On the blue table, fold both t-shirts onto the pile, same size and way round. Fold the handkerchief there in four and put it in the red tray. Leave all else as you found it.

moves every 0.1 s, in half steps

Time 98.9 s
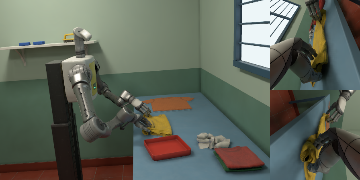C513 R511664665573568500500500600056t513515634i525587636m507587636r489587631e438619563 L512664743563577500467527591050t513482634i525416635m506416635r489416631e415622831

R498498492500500502500 L498498506500500504500
R498498494500500504500
R498494494500500506500 L496494504500500504500
R492480494501500516500 L494482506501504514500
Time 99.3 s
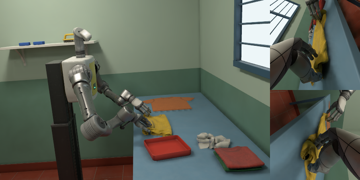C513 R510663664571571500500500600056t513515634i525587636m507587636r489587631e440617562 L511663744561580500466526591050t513482634i525416635m506416635r489416631e416620832

R488466491500500528500t500499501i500501500m500501500r500501500 L491468510505506522500t500501500i500498500m500498500r500498500
R486458493500500534500t500498501i500502500m500502500r500502500 L491462510505506524500t499505500i500495500m500495500r500495500
R488458493500500532500t500498500 L492462508505508524500
R490458493500500530500 L494460506505510524500
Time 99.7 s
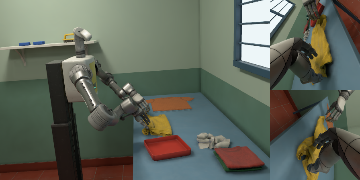C513 R508656662553585500500500600059t512513634i525588636m507589636r489589631e451603557 L509656746546589500468517593058t513487634i525412635m506412635r489411631e429603841

R494460494500500528500 L496460506505512522500t500501500
R496460496500500528500 L498460508505512522500
R498460496500500528500e548416495 L498458508505512524500
R500458496502500530500 L500458506505514524500
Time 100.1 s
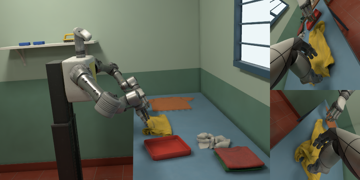C513 R506648661535594500500500600060t512513634i525589636m507589636r489589631e461587556 L508648748531595499474509596059t512487634i525411635m506411635r489411631e442583845

R500460494500500528500 L500458506503514522500
R500462494500500526500 L500458506503512520500
R500466496501500522500 L500462504503510518500e537428492
R500472498501500518500 L500470502503508514500e529450492
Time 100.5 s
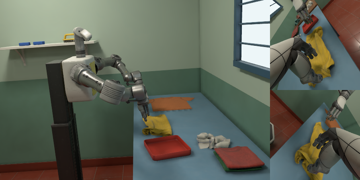C513 R506641660518598500500500600060t512513634i525589636m507589636r489589631e467572556 L508640749517598499481504598059t512487634i525411635m506411635r489411631e450566844

R500482500501500512500 L500480502501504510500e520466493
R500490500500500506500 L498490500
hold
hold
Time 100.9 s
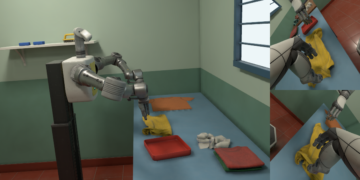C513 R506639660514599500500500600060t512513634i525589636m507589636r489589631e469568557 L508639749514599500482503598059t512487634i525411635m506411635r489411631e452561844

hold
hold
hold
R503498510500502502500t501503500i500497500m500497500r500497500 Lt500499500r500503500
R511498521t500505500i500498500m500498500 L498498500500500502500t500494500i499503500m500502500
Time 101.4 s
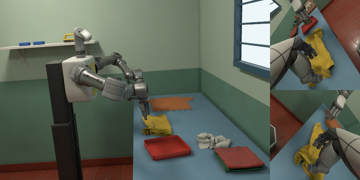C513 R507639662513599500501500600058t513514634i525587636m507587636r489588631e470568557 L508639749514599500482503598059t513487634i525411635m506412635r489412631e452561844

R520498533502502502500t500502500i500499500r500499500 L498498500500498502500t500498500i500501500m500501500r500501500
R527500544502504502500t500502500i500499500m500499500r500499500 L500500500500496504500t500497500i500502500r500501500
R533498556502506502500 L498500500500496504500t500491499i500505499m500503499
R536498562502506502500 L498500498500496504500t500499500i500501500m500501500
